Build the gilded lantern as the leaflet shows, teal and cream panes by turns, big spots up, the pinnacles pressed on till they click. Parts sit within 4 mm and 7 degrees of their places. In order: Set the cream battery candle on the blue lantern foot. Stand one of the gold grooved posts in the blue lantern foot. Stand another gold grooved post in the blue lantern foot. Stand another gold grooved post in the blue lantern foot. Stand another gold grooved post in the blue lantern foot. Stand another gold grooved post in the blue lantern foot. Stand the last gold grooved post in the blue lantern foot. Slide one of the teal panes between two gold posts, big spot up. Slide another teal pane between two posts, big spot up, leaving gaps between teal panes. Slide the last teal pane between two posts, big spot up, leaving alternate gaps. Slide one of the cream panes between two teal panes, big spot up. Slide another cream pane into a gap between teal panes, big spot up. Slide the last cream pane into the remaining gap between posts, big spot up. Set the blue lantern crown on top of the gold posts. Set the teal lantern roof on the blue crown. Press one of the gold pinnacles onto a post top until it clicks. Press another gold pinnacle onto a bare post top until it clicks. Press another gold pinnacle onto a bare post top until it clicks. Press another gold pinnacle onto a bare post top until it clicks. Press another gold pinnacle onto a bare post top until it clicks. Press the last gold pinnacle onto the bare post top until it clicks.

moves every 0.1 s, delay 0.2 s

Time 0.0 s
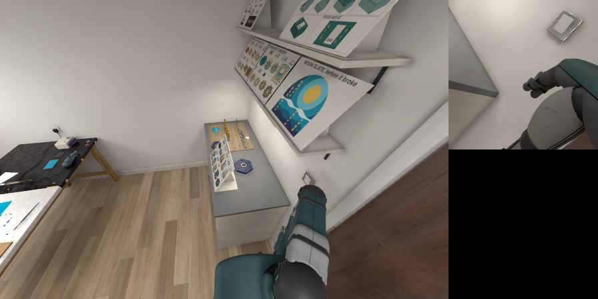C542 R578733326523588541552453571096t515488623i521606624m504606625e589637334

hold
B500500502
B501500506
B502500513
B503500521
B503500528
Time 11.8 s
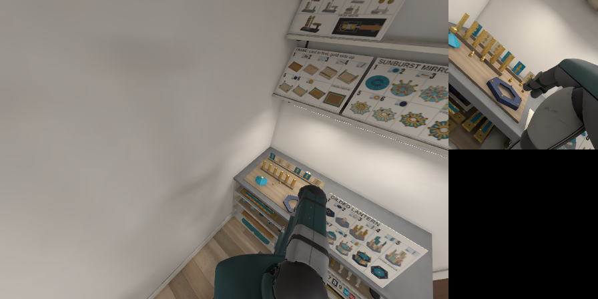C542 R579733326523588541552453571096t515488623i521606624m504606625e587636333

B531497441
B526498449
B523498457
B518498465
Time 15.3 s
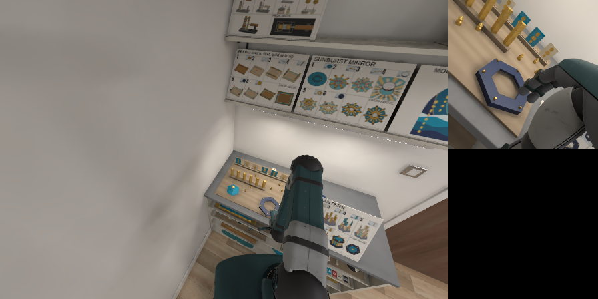C542 R572732354503600507534493594079t515500624i524594626m506594625e570593341

R515463552493500502500
R517463552493500503500
R517463553493500502500
R517464552493500502500
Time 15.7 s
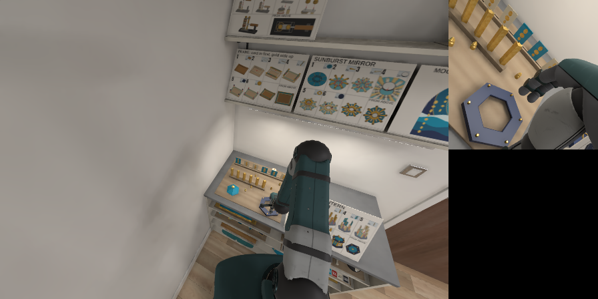C542 R576718375499600497532503595080t515499624i524594626m506594625e567575334

R517464552493500502500
R517465551494500502500
R516468547495500502500
R513473539495500502500
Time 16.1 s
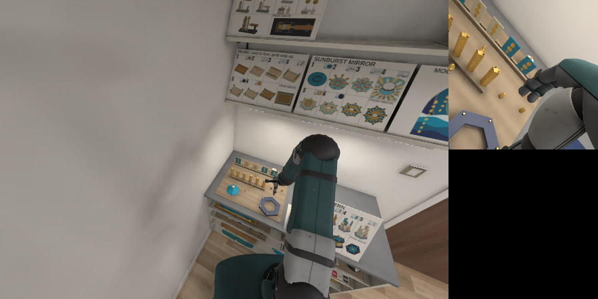C542 R583702396496599487531514594080t515499625i524594626m506594625e566571332

R509481527
R506489516498500501500
R503495507
R501498502
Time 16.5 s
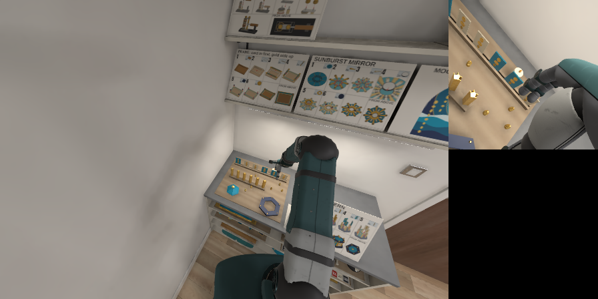C542 R588692411494598480531521593080t515499625i524594626m506594625e566573333

hold
hold
B501500497
B505500487
B511500473
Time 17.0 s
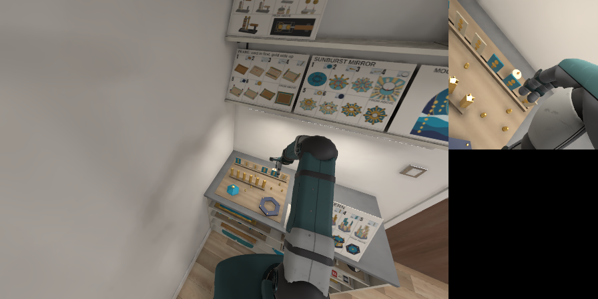C542 R589691412493598480531521593080t515499625i524594626m506594625e566573333

R502501501 B518499459
B523499448
B527499439
R500500500 B529498433
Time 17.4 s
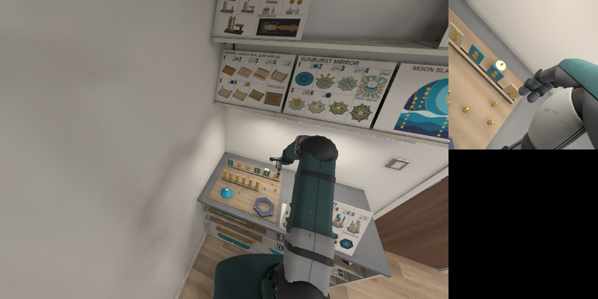C542 R589691412494598480531521593080t515499625i524594626m506594625e567573333

R501500499 B531498427
B531498426
B530498428
B528498430
